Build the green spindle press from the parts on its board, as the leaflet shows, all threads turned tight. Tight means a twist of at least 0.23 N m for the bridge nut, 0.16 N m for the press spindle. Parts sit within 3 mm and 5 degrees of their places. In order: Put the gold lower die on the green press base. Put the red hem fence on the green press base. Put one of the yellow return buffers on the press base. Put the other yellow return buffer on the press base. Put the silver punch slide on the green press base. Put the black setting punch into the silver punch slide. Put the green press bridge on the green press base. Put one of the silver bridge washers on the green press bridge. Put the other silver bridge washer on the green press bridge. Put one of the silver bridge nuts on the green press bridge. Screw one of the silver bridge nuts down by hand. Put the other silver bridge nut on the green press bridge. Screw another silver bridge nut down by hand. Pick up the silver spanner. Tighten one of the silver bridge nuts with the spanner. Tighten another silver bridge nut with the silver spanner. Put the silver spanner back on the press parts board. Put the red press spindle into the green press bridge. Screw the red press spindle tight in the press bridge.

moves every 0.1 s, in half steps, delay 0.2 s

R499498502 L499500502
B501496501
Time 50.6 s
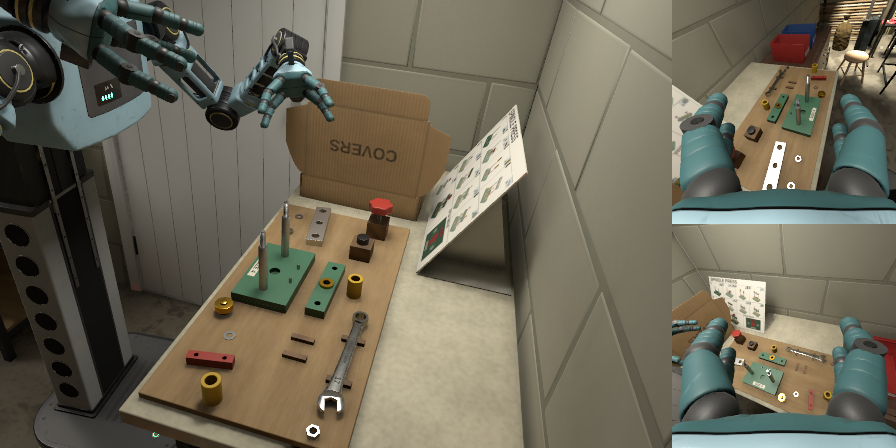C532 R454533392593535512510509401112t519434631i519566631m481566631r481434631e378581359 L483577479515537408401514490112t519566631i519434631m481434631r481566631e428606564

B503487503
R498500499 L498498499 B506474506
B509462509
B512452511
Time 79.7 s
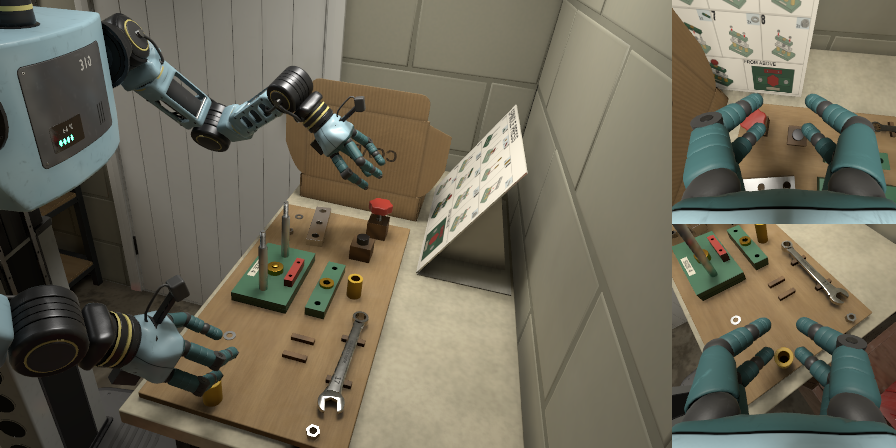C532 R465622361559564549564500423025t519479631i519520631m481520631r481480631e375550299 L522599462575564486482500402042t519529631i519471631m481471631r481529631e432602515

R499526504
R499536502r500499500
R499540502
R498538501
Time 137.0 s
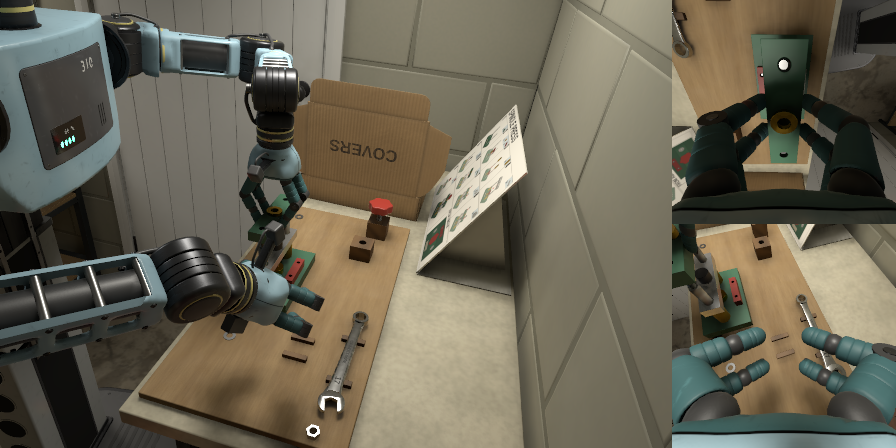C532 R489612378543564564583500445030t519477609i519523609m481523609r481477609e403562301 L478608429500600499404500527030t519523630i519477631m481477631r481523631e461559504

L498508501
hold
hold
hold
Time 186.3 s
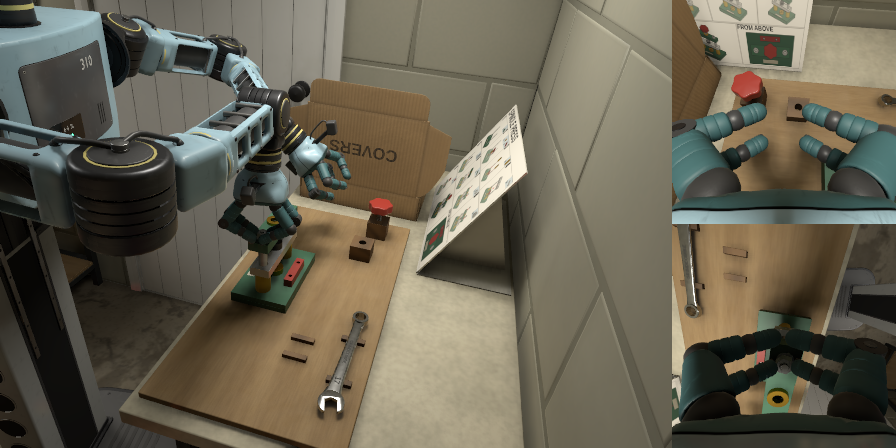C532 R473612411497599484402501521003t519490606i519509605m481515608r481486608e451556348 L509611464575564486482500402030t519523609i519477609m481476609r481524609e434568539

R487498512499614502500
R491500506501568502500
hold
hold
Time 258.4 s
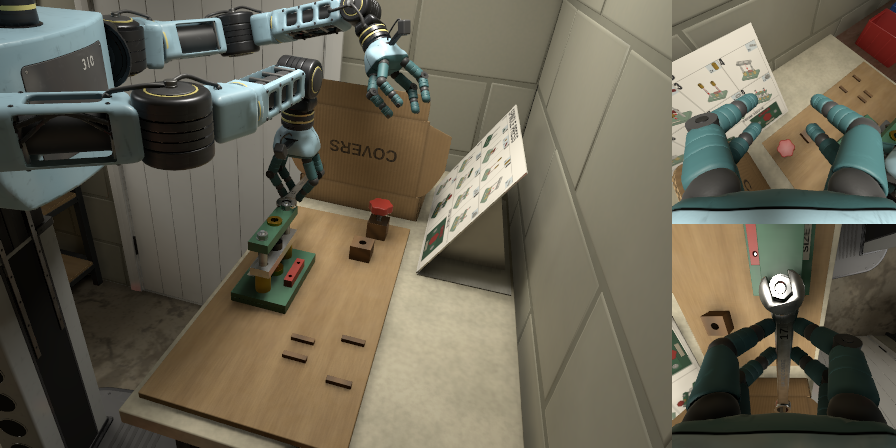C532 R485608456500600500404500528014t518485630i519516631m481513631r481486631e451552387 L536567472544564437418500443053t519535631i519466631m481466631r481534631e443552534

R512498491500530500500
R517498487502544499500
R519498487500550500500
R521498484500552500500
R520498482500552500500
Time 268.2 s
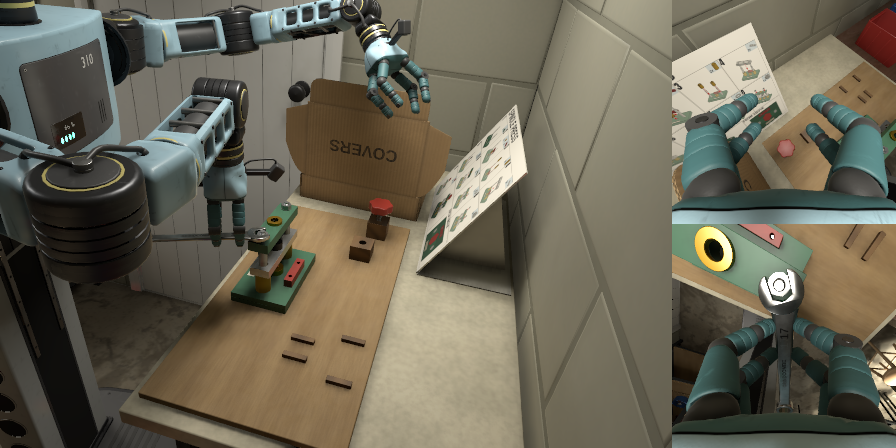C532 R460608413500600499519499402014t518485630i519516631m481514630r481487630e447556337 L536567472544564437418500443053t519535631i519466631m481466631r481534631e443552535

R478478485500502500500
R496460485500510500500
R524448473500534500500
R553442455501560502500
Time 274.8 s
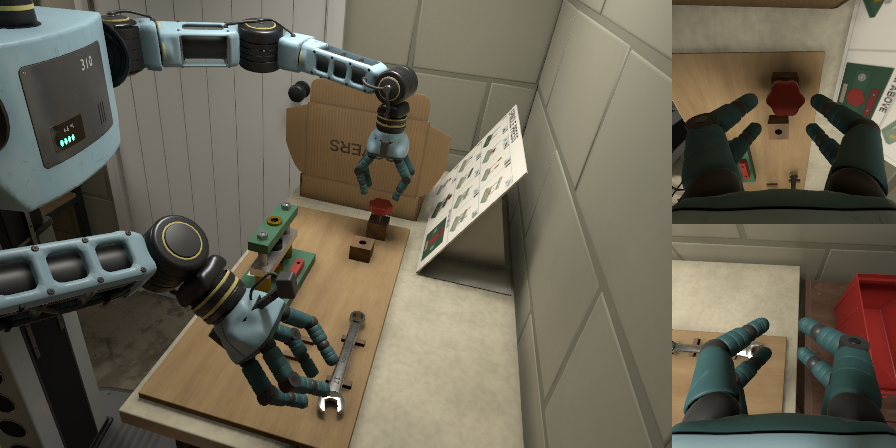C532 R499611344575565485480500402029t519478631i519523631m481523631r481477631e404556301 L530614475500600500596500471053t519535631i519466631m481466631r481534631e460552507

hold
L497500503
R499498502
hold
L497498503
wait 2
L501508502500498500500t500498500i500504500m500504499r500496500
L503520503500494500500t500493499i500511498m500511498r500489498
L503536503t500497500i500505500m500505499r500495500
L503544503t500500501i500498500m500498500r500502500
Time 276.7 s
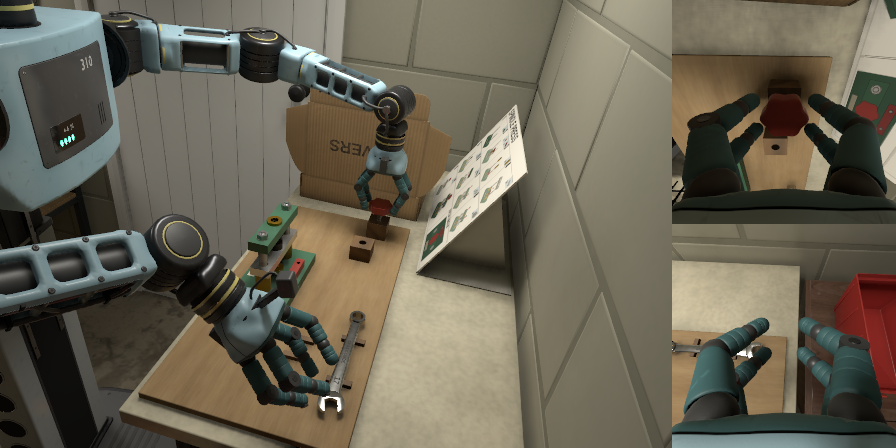C532 R499611344575565485480500402029t519478631i519523631m481523631r481477631e404556301 L531624476500600500596500473049t519532631i519468631m481468631r481532631e461556505

Lt500488500i500512500m500512500r500488500
Lt500494500i500506500m500506500r500495500
Lt500492498i500512498m500512498r500489498
Lt500486495i500522492m500523492r500477492
Lt500478490i500533484m500535483r500465483
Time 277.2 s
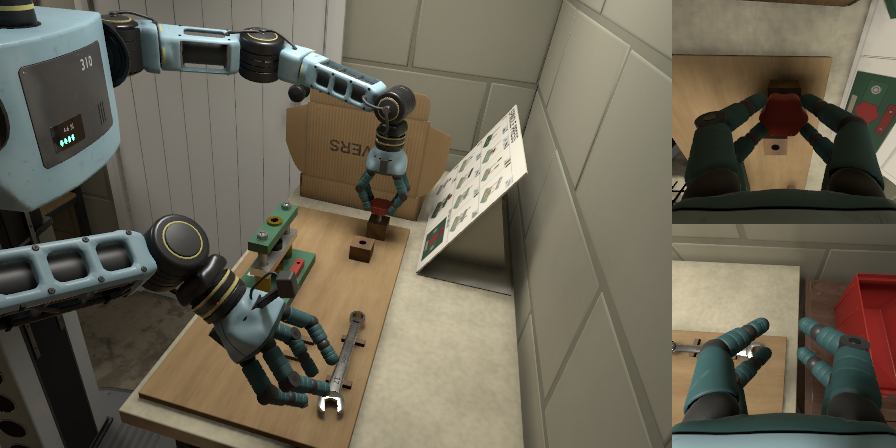C532 R499611344575565485480500402029t519478631i519523631m481523631r481477631e404556301 L531624476500600500596500473033t519524632i519475631m481474632r481526631e461556506

Lt500481492i500529487m500533485r500467485
Lt500487495i500521492m500525490r500475490
hold
Li500522491r500475490
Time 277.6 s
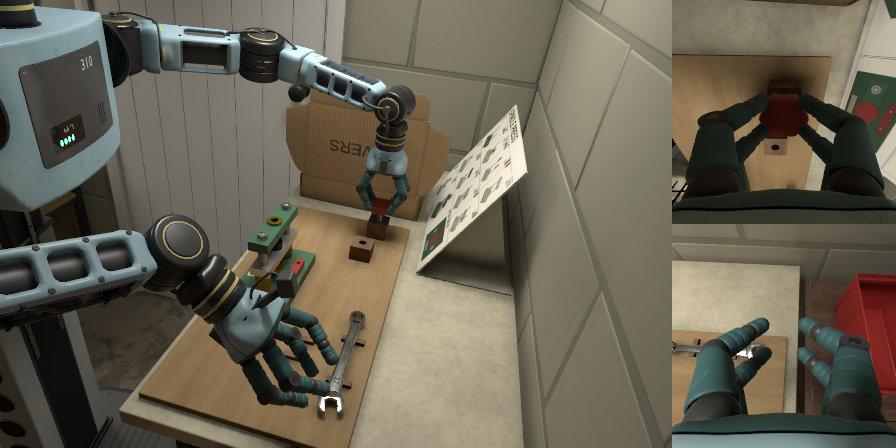C532 R499611344575565485480500402029t519478631i519523631m481523631r481477631e404556301 L531624476500600500596500473026t519520630i519479630m481477631r481523630e461556506

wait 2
L498496501
L498486501
L498470501
L496452501
L496438501
L496430501t499487495i500523490m500527488r500473488
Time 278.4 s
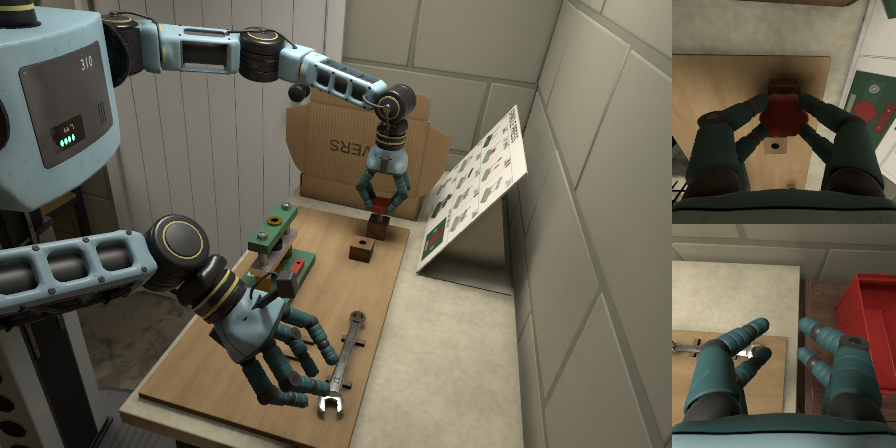C532 R499611344575565485480500402029t519478631i519523631m481523631r481477631e404556301 L531622476500600500596500473026t520521630i519479630m481477631r481523630e461556506

L494424500500498500500
L483424490500488500500t499484494i501527488m501530486r501470486
L464424474500472500500t499482493i501530486m501533484r501466484
L437428450500446500500t499481492i501531484m501535482r501465482
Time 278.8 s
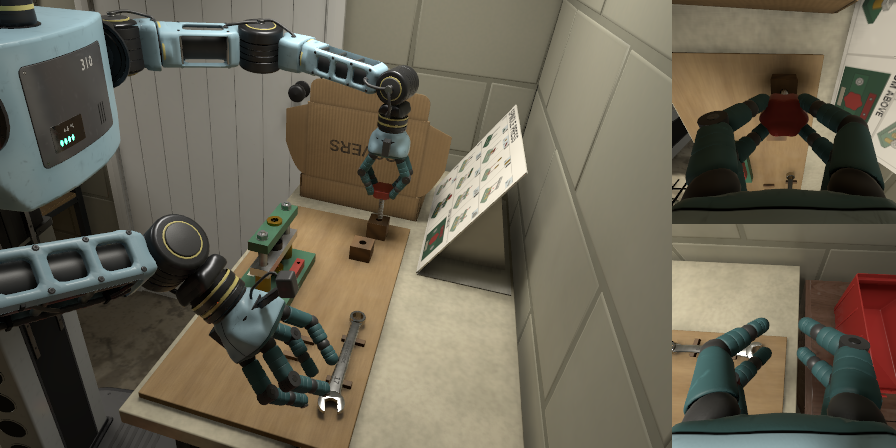C532 R499611344575565485480500402029t519478631i519523631m481523631r481477631e404556301 L531614476500600500596500473026t520521630i519479630m481477631r481523630e460551507

L411430428500424500500i501531484m501535482
L393432412501408502500i501531484m501535482
L382434402499400502500
L377438400499396502500e491460504
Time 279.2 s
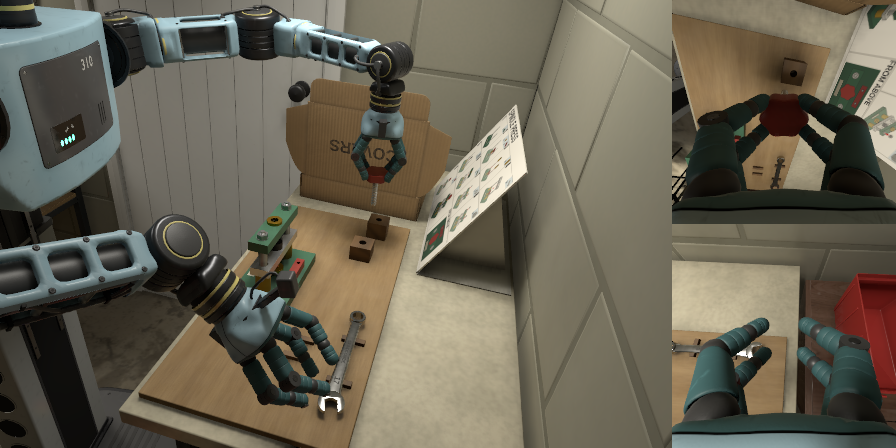C532 R499611344575565485480500402029t519478631i519523631m481523631r481477631e404556301 L524601470501600500600499496025t519520629i519479630m481477631r481523630e458546511

L377444400499394502500e494458493
L377450400499394502500
L377458400499394502500
L377470400499394502500
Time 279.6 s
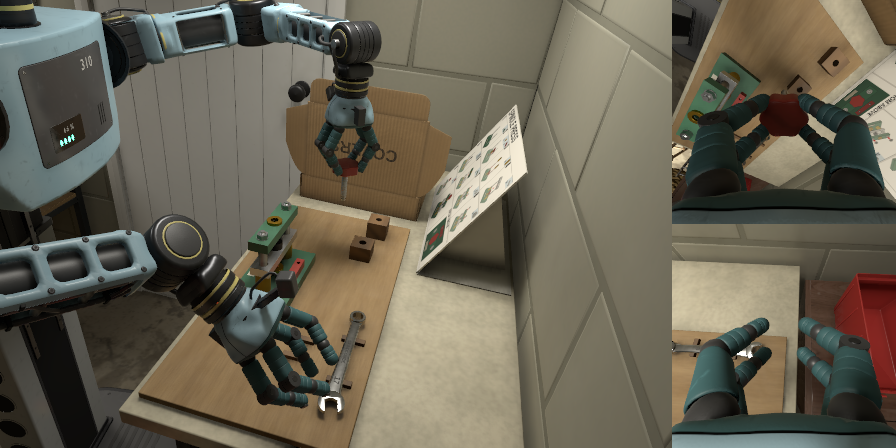C532 R499611344575565485480500402029t519478631i519523631m481523631r481477631e404556301 L506591454501600500588499548025t519520629i519479630m481477631r481523630e456539513

L380482403499398502500
L398498419499414502500
L422512440499434502500
L451514463499458502500
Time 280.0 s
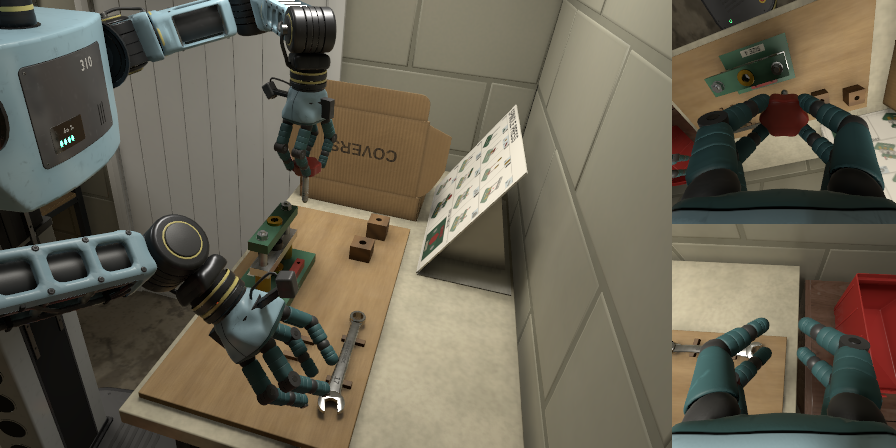C532 R499611344575565485480500402029t519478631i519523631m481523631r481477631e405556301 L488586439501600500549499587025t519520629i519479630m481477631r481523630e457534509

hold
Lt499482493i501531484m501535482r501465482
hold
Li501531484m501535482r501465482
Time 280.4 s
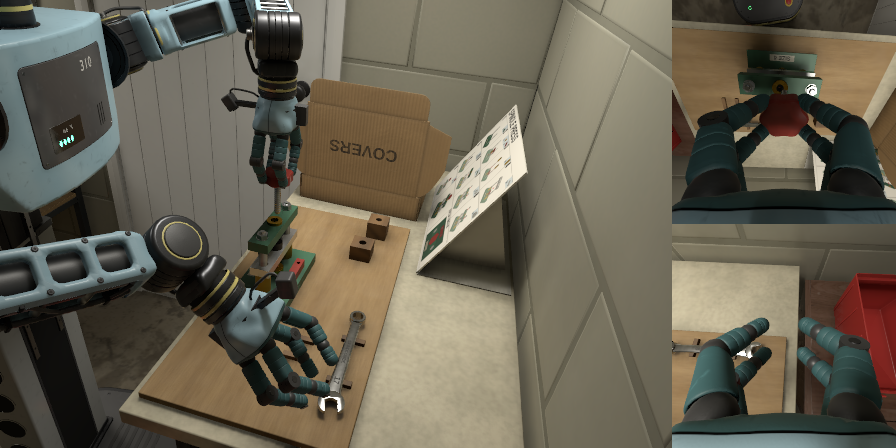C532 R499611344575565485480500402029t519478631i519523631m481523631r481477631e405556301 L478588431500600500521499598025t519520629i519479630m481477631r481523630e458532504

Li501531484m501535482r501465482
L496500501i501531485m501535482r501465482
L495502497i501531485m501535482r501465482
L493504496i501531485m501535482r501465482
L493504496i501531485m501535482r501465482
L493506498t499482494i501531485m501535482r501465482
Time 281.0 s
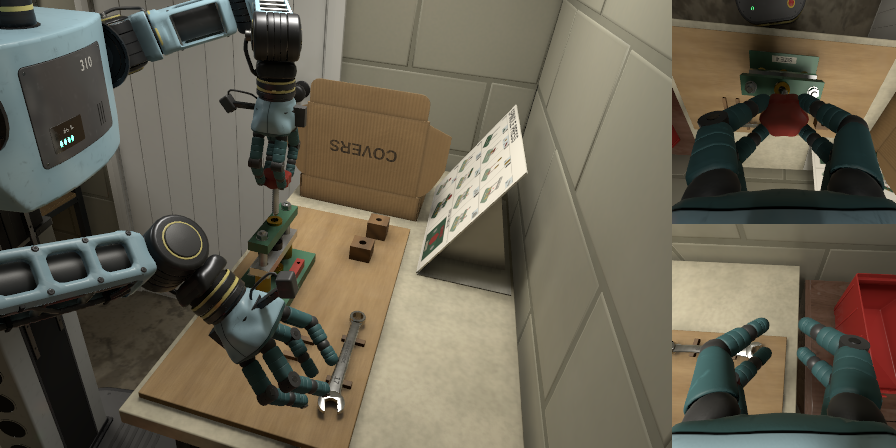C532 R499611344575565485480500402029t519478631i519523631m481523631r481477631e404556301 L478588430500600500520500598025t519520629i519479630m481477631r481523630e458532504

L496506499i501531485m501535482r501465482
L496508501i501531485m501535482r501465482
L499508502i502531485m501535482r501465482
L499510502i502531485m502535482r502465482
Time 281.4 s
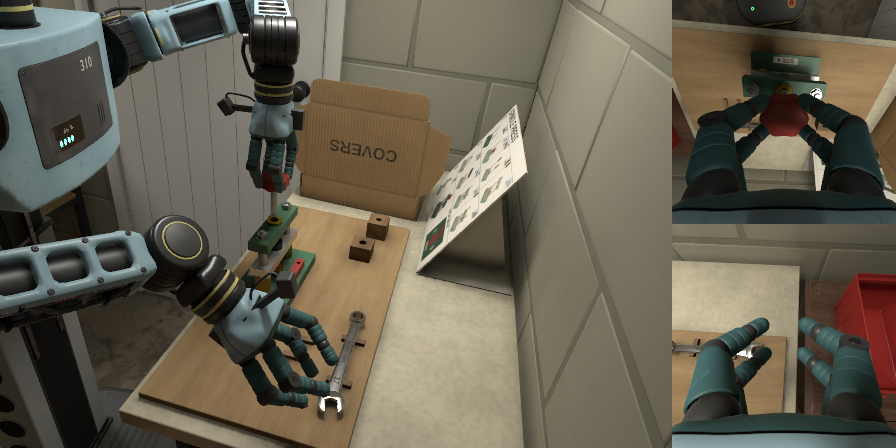C532 R499611344575565485480500402029t519478631i519523631m481523631r481477631e404556301 L477589429500600500520500598025t519520630i519479630m481477631r481523630e458533504

L499508502i502530485m502534482r502465482
L499508502t498483493i502530485m502534482r502466482
Li502530486m502534483r502466483
Lt499483494i502530486m502533483r502466483
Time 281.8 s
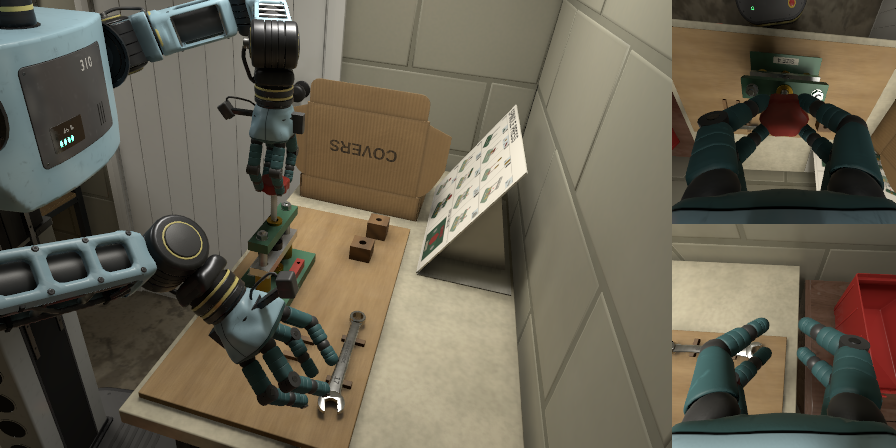C532 R499611344575565485480500402029t519478631i519523631m481523631r481477631e404556301 L477591429500600500520500598025t519520630i519479630m481477630r481523630e459533504

Li502530485m502534483r502466483
L496498501t499482493i502530485m502535482r502465482
Li502530485m502535482r502465482
Li502530485m502534482r502465482
L496498501500508500500t499483494i502529486m502533484r502467484
L496498501500546500500t499485495i502526488m502530486r502470486
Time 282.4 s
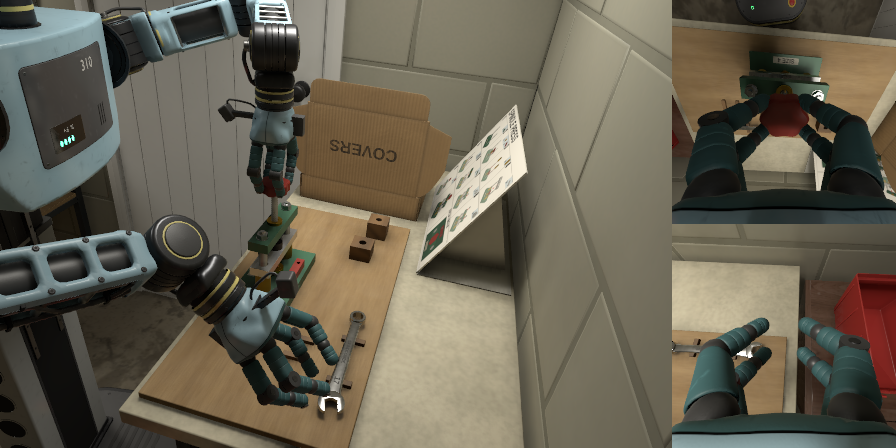C532 R499611344575565485480500402029t519478631i519523631m481523631r481477631e404556301 L477591429500600500520500598025t519521630i519479630m481477630r481523630e459534504

L497498503500592500500t499487496i502523490m502528488r502472488
L497500503500628500500t499488497i502522491m502526489r502473489
L497500503500646500500t499489497i502521492m502525490r502474490
L497500503500652500500i502520492m502524490r502475490e503514503
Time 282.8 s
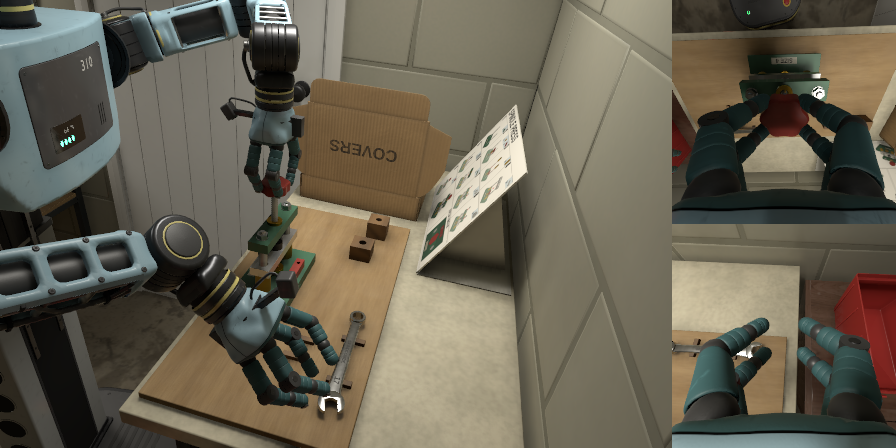C532 R499611344575565485480500402029t519478631i519523631m481523631r481477631e404556301 L477591429500600500538500593026t519521630i519479630m481477630r481524630e459534504

L497500503499656498500i502519493m502523490r502475490
L497500503499656498500t499489497i502518493m502523491r502476491
L499500502500656500500t499490497i502518493m502523491r502476491
L499500502500656500500i502518493m502522491r502476491
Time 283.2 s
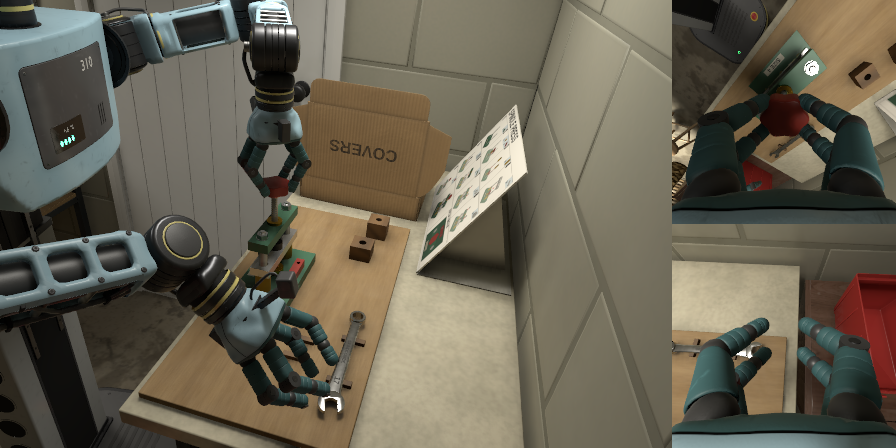C532 R499611344575565485480500402029t519478631i519523631m481523631r481477631e404556301 L477592430500600500593500538026t519521630i519479630m481477630r481524631e459537504

L499500502500656500500i502518494m502522491r502476491
L499500502500656500500i502518494m502522491r502476491
L499500502500656500500i502518493m502522491r502477491
L499500502499656498500i503518493m502522491r502477491e502510499
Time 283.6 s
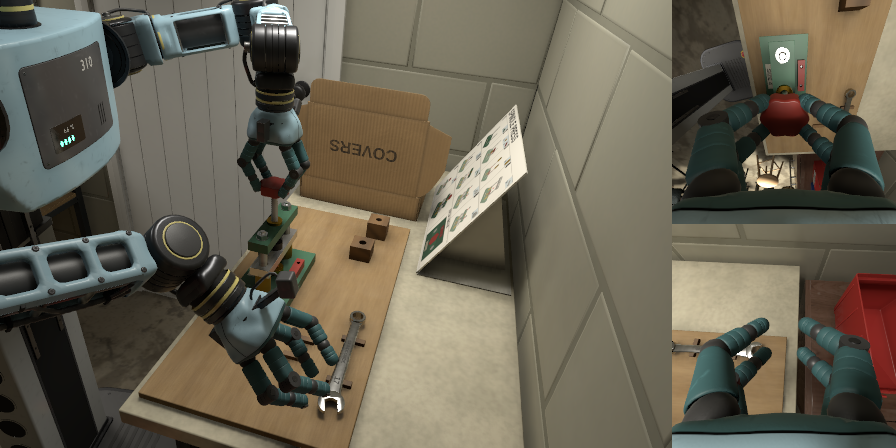C532 R499611344575565485480500402029t519478631i519523631m481523631r481477631e404556301 L478592430500600500590500457026t519521630i519479630m481477630r481524631e460540504

L498500501499656498500i503518493m502522491r502477491
L498500501499656498500i503518493m503522491r503477491
L498500501500656500500i503518493m503522491r503477491
L498500501500656500500i503518493m503522491r503477491
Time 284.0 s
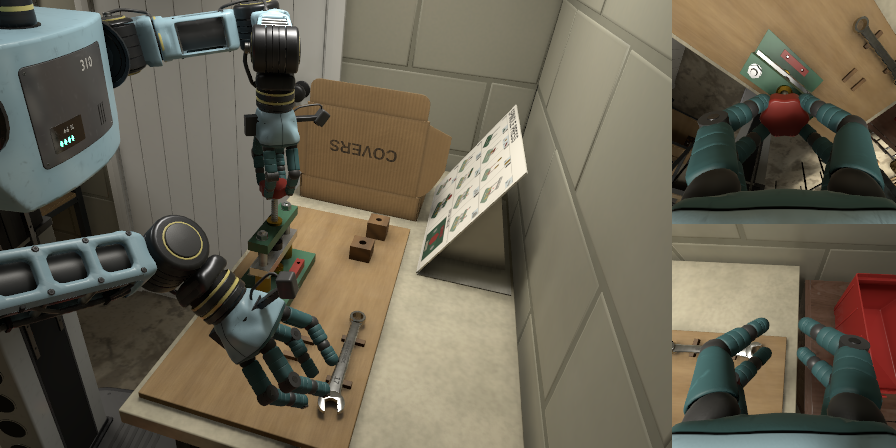C532 R499611344575565485480500402029t519478631i519523631m481523631r481477631e404556301 L478592430500600500528500404026t519521630i519479630m481477630r481524631e460542504

L498500501500656500500i503518493m503522491r503477491
L496500501500656500500i503517493m503522491r503477491
L496500501500656500500i503517493m503522491r503477491
L496500501500656500500i503518493m503522491r503477491e501506498
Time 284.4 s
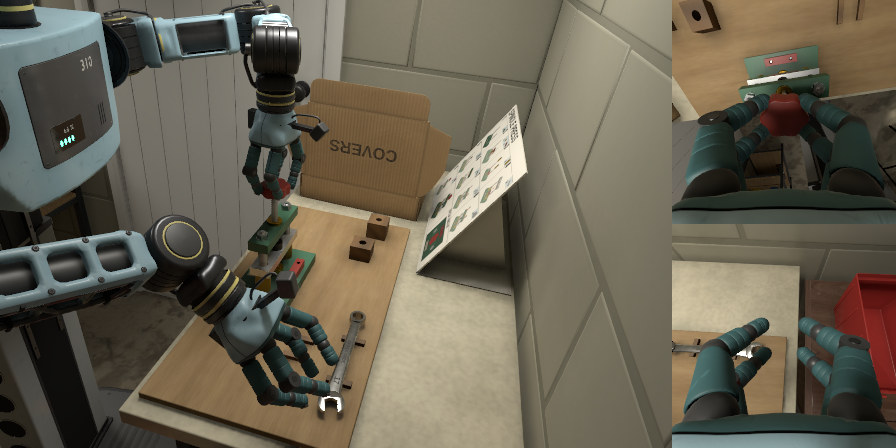C532 R499611344575565485480500402029t519478631i519523631m481523631r481477631e404556301 L478592429500600500447500415026t519521630i519479630m481477630r481524631e461544504

L496500501500656500500i503518493m503522491r503477490
L496500501499656498500i503517493m503522491r503477490
L496500501500656500500i503518494m503522491r503477491
L496500501500656500500i503518493m503522491r503477491
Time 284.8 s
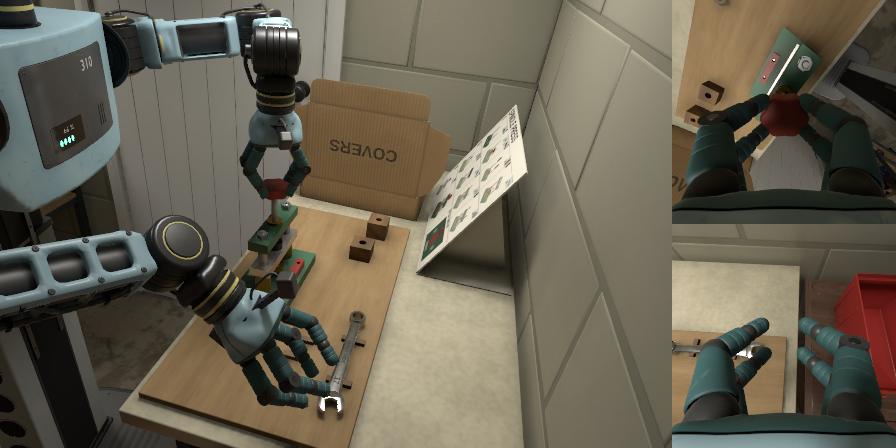C532 R499611344575565485480500402029t519478631i519523631m481523631r481477631e404556301 L478593429500600500402500482026t519521630i519479630m481477630r481524631e461545504

L496500501500648500500i503518493m503522491r503477491
L496500501500610500500i503518493m503522491r503477491
Li503517493m503522491r503477491
L496498501500528500500i503517493m503522491r503477491
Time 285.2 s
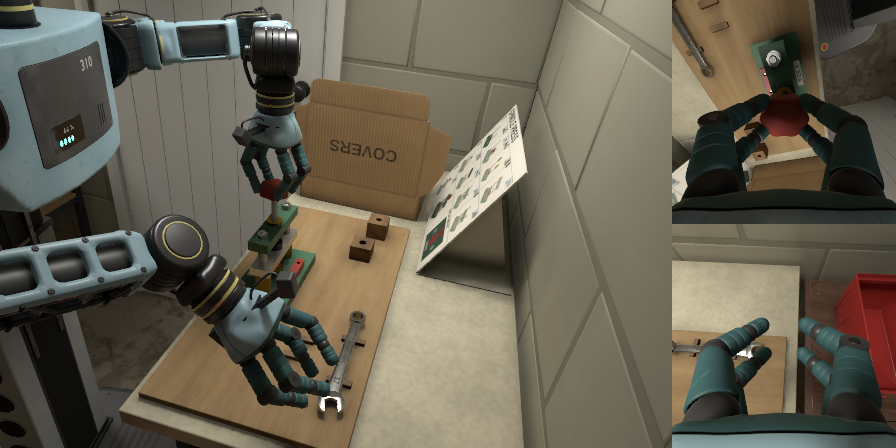C532 R499611344575565485480500402029t519478631i519523631m481523631r481477631e404556301 L478593429500600500420500561026t519521630i519479630m481477630r481524630e461547503

Li503517493m503522491r503477491
Li503517494m503522491r503477491
Li503517494m503522491r503477491
Lt499492498i502513496m502517494r502482494
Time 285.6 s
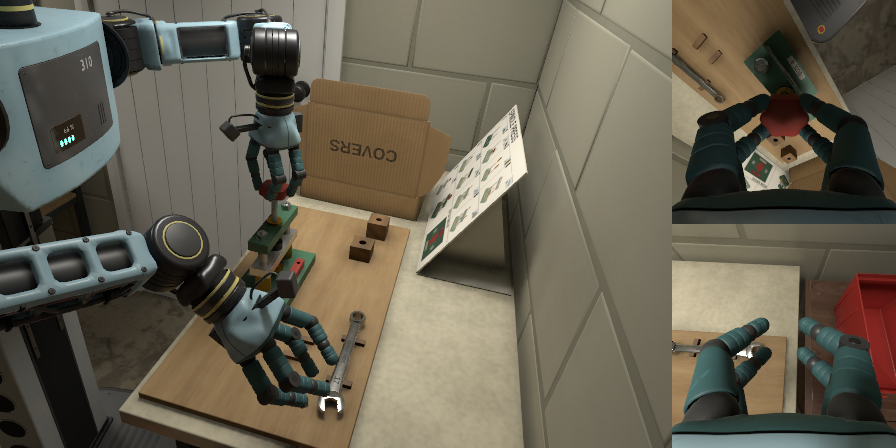C532 R499611344575565485480500402029t519478631i519523631m481523631r481477631e405556301 L478593429500600500440500580026t519521630i519479630m481477630r481524630e461548503

Lt500497500i501505499m501506499r501494499
L496498501499496498500t500501500i500499500m500499500r500501500
Lt500503500i500497500m500497500r500503500
L499500502500486500500t500505500i500495500m500496500r500505500
L499500502500448500500t499508500i500492500m500494500r500507500
L499500502500402500500m500494500e499490502
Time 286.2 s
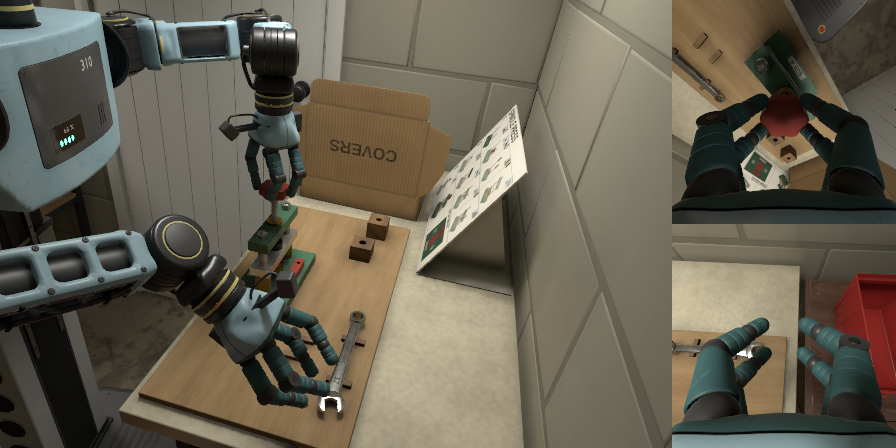C532 R499611344575565485480500402029t519478631i519523631m481523631r481477631e404556301 L477593429500600500439500579031t519524631i519477630m481474631r481527631e461547503

L499500502500366500500m500497500r500502500
L499500502500348500500
L499500502500342500500r500499500
L499498502500340500500
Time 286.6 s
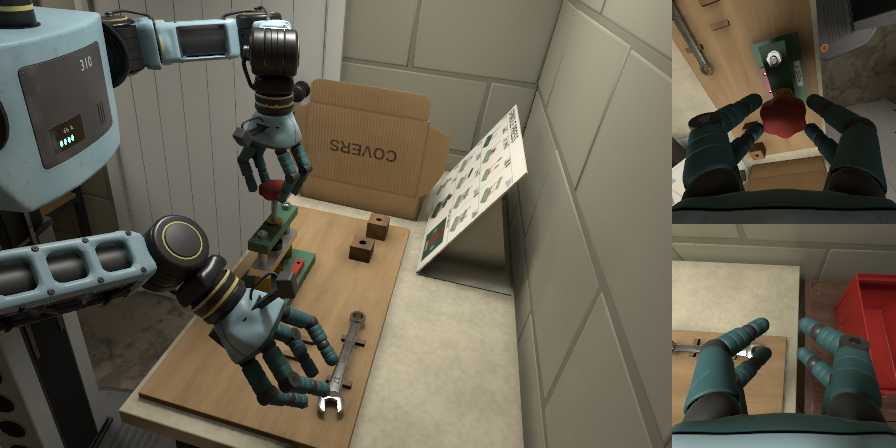C532 R499611344575565485480500402029t519478631i519523631m481523631r481477631e405556301 L477593429500600500409500541045t518531631i519470630m481469631r481532631e461546503

L499498502500338500500
L497498503500338500500
L497500503499338498500e498486501
L497500503499338498500
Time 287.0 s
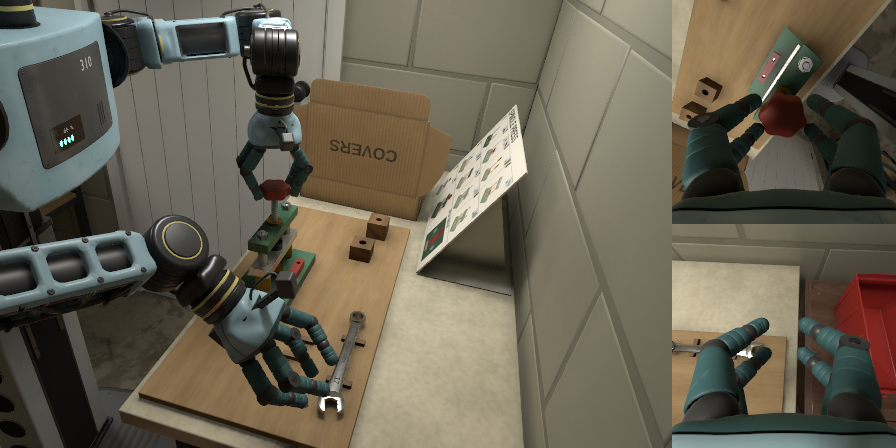C532 R499611344575565485480500402029t519478631i519523631m481523631r481477631e405556301 L478593429500600500409500458045t518531631i519469630m481469631r481532631e461545503

L499500502499338498500
L499498502498338501500
L499500502498338501500
L499500502498338501500
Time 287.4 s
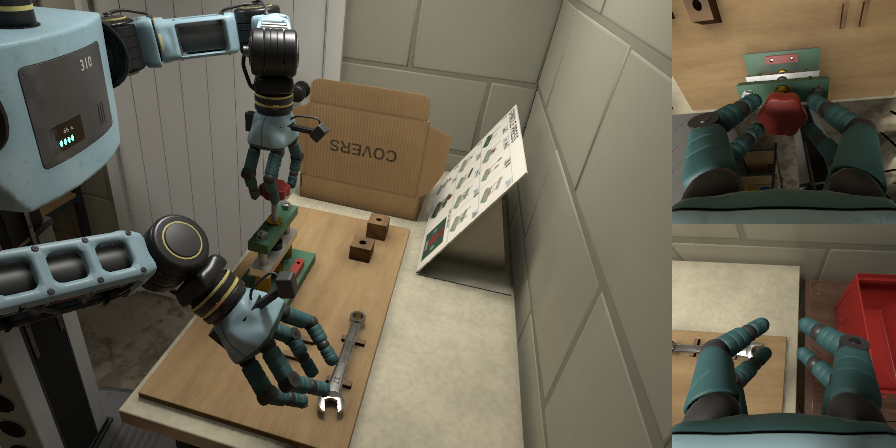C532 R499611344575565485480500402029t519478631i519523631m481523631r481477631e405556301 L477593429500600500474500403046t518531631i519469630m481469631r481532631e461543504

L499500502500338500500
L499498502500338500500e498482499
L499498502500338500500
L497498503500340500500
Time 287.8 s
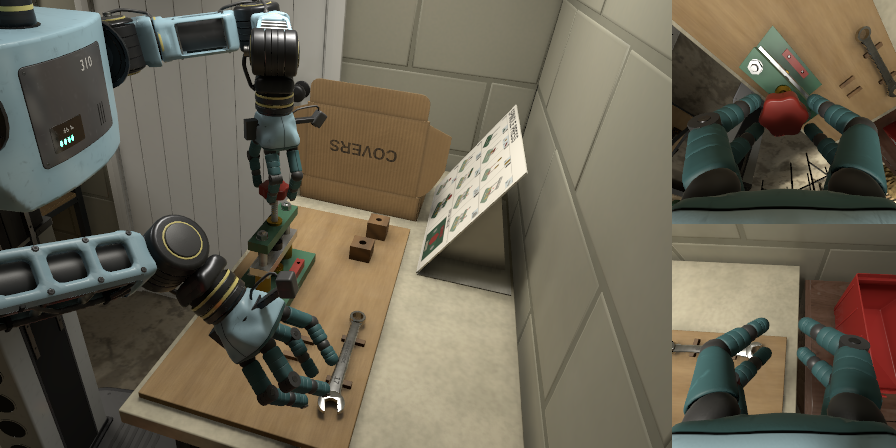C532 R499611344575565485480500402029t519478631i519523631m481523631r481477631e405556301 L478593429500600500557499418046t518531631i519469630m481469631r481532631e460542504

L496498501500340500500
L498500501498338501500
L499500502498338501500
L499500502498338501500
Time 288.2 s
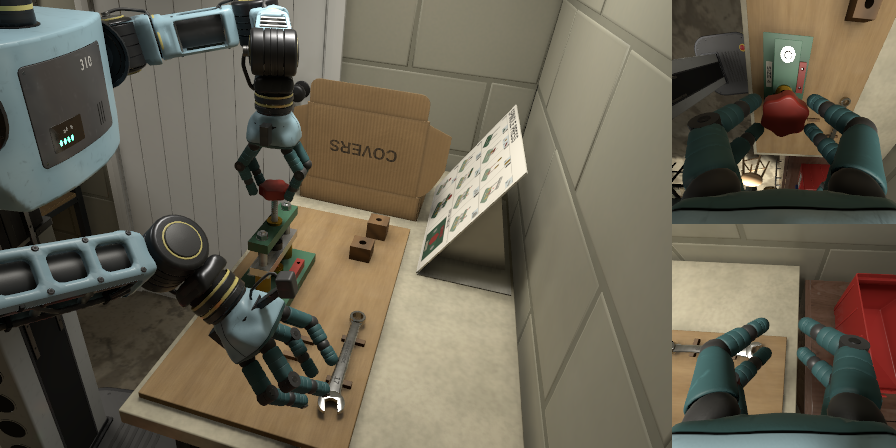C532 R499611344575565485480500402029t519478631i519523631m481523631r481477631e405556301 L477593429501600500600499490046t518531631i519469630m481469631r481532631e460539504

L499500502499338502500e497480495
L499500502501346502500
L499498502500386500500
L497498503500434500500
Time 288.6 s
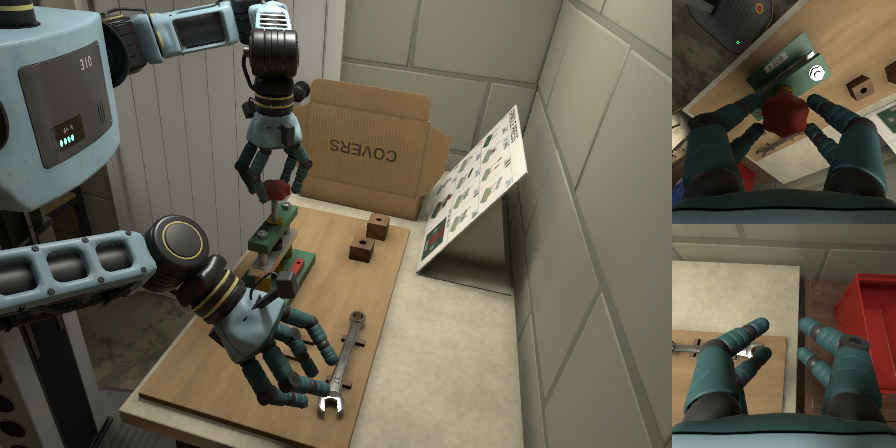C532 R499611344575565485480500402029t519478631i519523631m481523631r481477631e405556301 L478593429500600500572500570046t518531631i519469630m481469631r481532631e460538504

hold
hold
hold
hold
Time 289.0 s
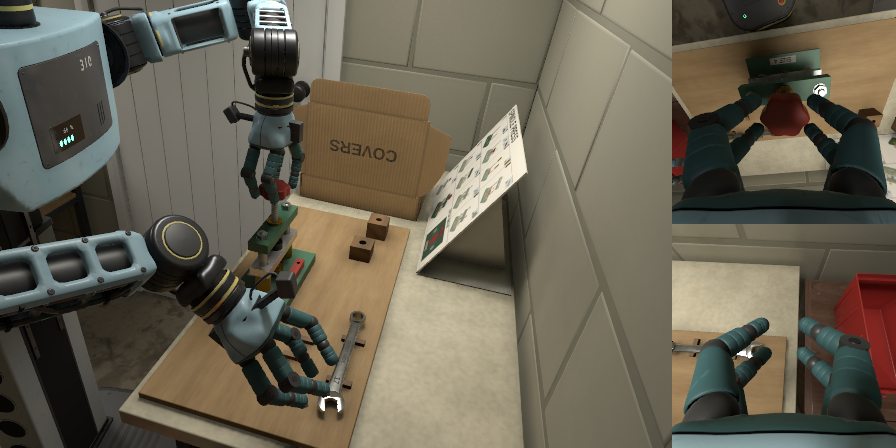C532 R499611344575565485480500402029t519478631i519523631m481523631r481477631e405556301 L478593429500600500540500592046t518531631i519469630m481469631r481532631e459535504

L499500502500502500500t500495500i500505500m500505500r500494500
L499500502500504500500t500489500i500511500m500512500r500488500
Lt500489500
L498500501500512500500t500497499i500506499m500506499r500494499
L498500501500550500500t500493497i500512496m500512496r500488496
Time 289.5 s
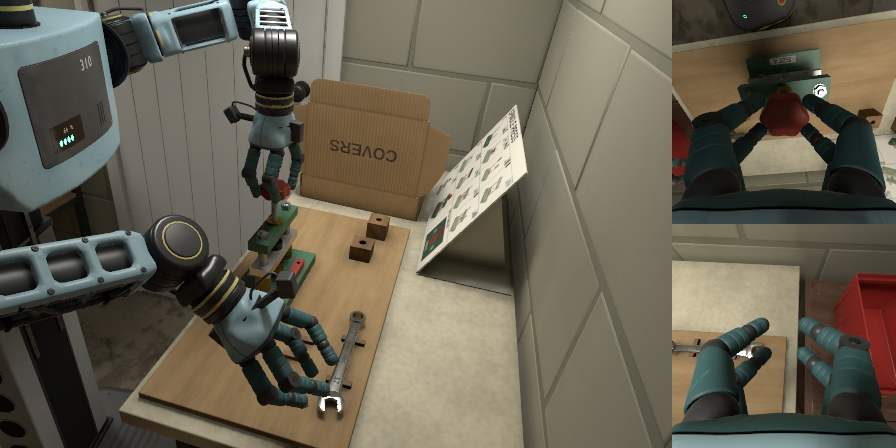C532 R499611344575565485480500402029t519478631i519523631m481523631r481477631e405556301 L478593429500600500540500592033t518525631i519475631m481475631r481525631e459535504

L498500501500594500500t500488495i500520492m500520492r500480492
L498500501500630500500t500487496i500520493m500520492r500479492
L498500501500646500500m500519493
L496500501500652500500
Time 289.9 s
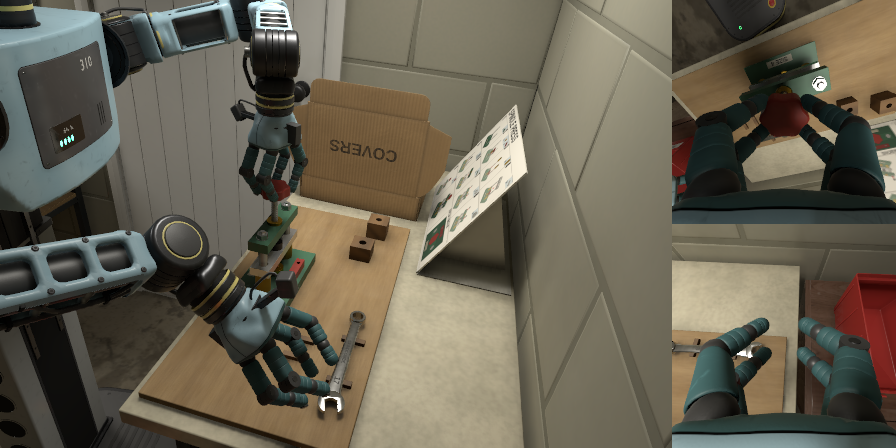C532 R499611344575565485480500402029t519478631i519523631m481523631r481477631e405556301 L478593429500600500565500576030t519523630i519478630m481477630r481523630e459536504

L498500501499654498500
L498500501499654498500
L498500501500654500500
L498500501500654500500
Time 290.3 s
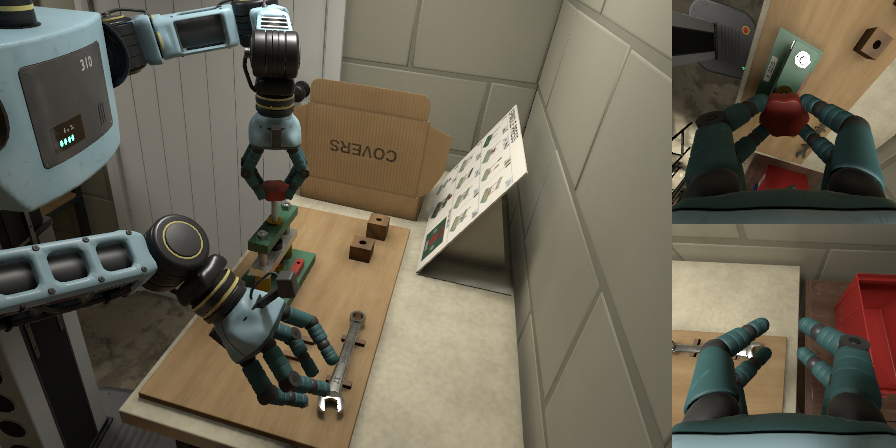C532 R499611344575565485480500402029t519478631i519523631m481523631r481477631e405556301 L478594429500600500600500506029t519523630i519478630m481478630r481523630e460539504

L498500501500654500500e502510499
L498500501499656498500
L496500501499656498500
L496500501500656500500
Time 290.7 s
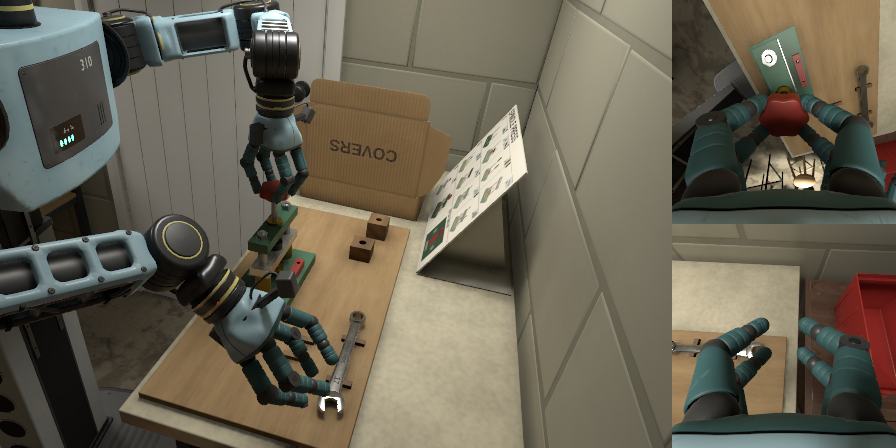C532 R499611344575565485480500402029t519478631i519523631m481523631r481477631e405556301 L478594429500600500579500438029t519523630i519477630m481478630r481523630e460542504

L498500501500654500500
L498500501500654500500
L496500501499654498500
L496500501500656500500e501506498
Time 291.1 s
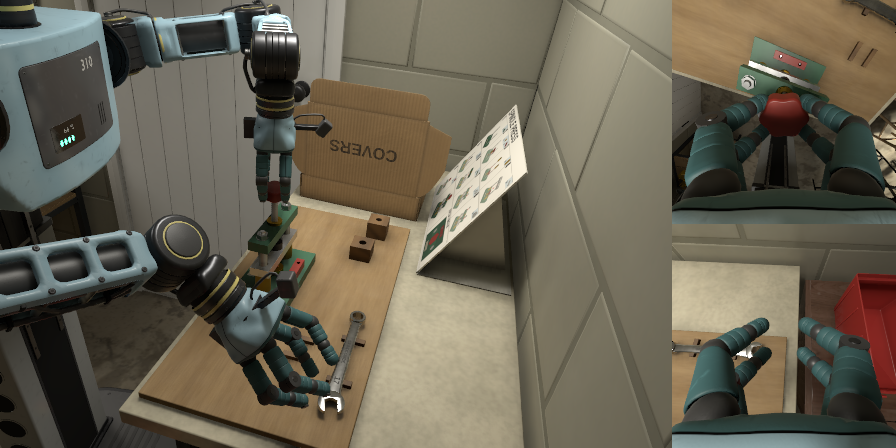C532 R499611344575565485480500402029t519478631i519523631m481523631r481477631e405556301 L478594429500600500497500400029t519523630i519477630m481477630r481523630e461543504

L498500501500656500500
L498500501500656500500
L496500501500654500500
L496500501500654500500
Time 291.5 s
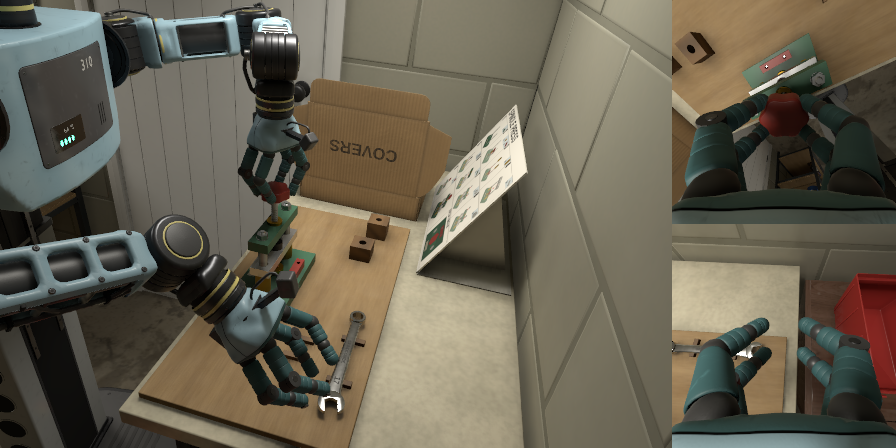C532 R499611344575565485480500402029t519478631i519523631m481523631r481477631e404556301 L478595429500600500424500435029t519523630i519477630m481477630r481523630e461545504

L496500501500654500500
L496500501500654500500
L496500501500654500500
L496500501500656500500
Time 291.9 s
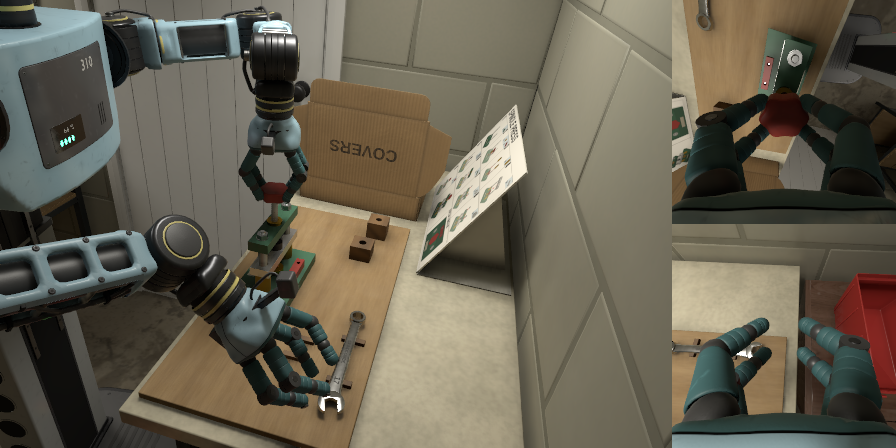C532 R499611344575565485480500402029t519478631i519523631m481523631r481477631e404556301 L478595429500600500401500512029t519523630i519477630m481477630r481523630e461546504

L496500501500648500500e500500500
L496500501500610500500
hold
hold
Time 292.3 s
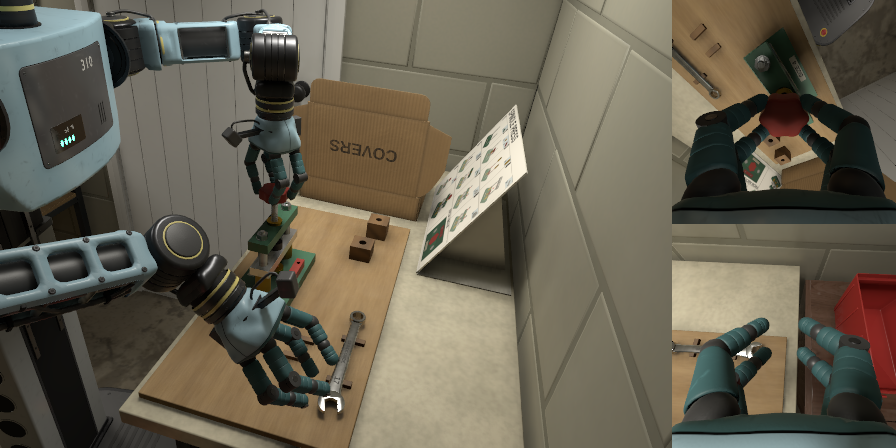C532 R499611344575565485480500402029t519478631i519523631m481523631r481477631e404556301 L478595429500600500441500581029t519523630i519477630m481477630r481523630e461548504

hold
hold
hold
L496498501500498500500t500492498i501515495m501515495r501485495
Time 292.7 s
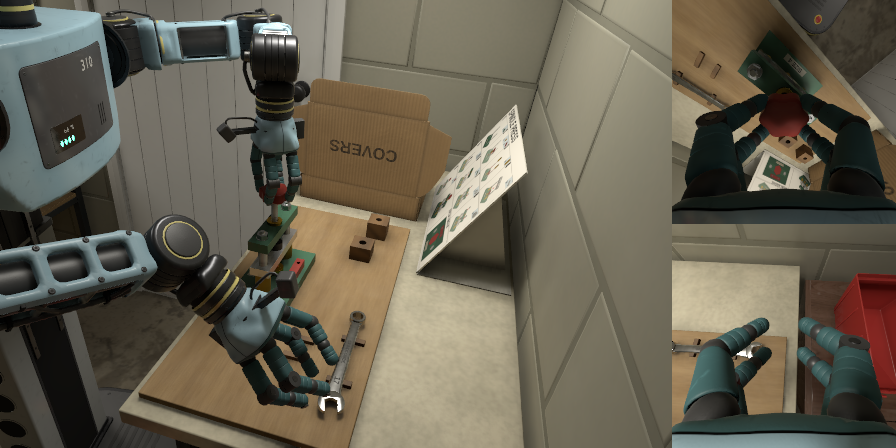C532 R499611344575565485480500402029t519478631i519523631m481523631r481477631e404556301 L478595429500600500457500590029t519523630i519477630m481477630r481523630e461547504

L496498501500496500500t500497500i500505499m500505499r500495499
L496498501500494500500t500501500i500499500m500499500r500501500
L496498501500486500500t500503500i500497500m500497500r500503500
L496498501500446500500t500505500i500495500m500495500r500505500
L498498501500402500500t500506500i500494500m500494500r500506500
L499500502500364500500m500494500r500506500
